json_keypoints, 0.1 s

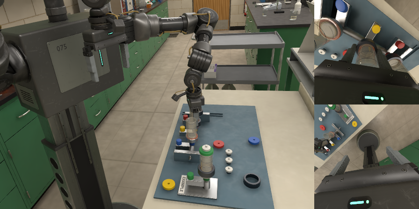R 315 -33 494, 0 0 -100, 0 -100 0, 110. L 332 377 115, 0 0 -100, -67 74 0, 59. Camera 873 -484 738, -58 67 -46, 78 62 -9
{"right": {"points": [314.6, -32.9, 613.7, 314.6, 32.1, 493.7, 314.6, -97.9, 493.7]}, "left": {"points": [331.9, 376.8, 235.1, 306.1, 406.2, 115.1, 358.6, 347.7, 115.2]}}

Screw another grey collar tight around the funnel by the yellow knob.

{"right": {"points": [314.8, -32.8, 613.6, 314.6, 32.2, 493.5, 314.8, -97.8, 493.6]}, "left": {"points": [331.3, 376.4, 234.0, 296.7, 407.6, 113.9, 366.7, 345.5, 114.1]}}
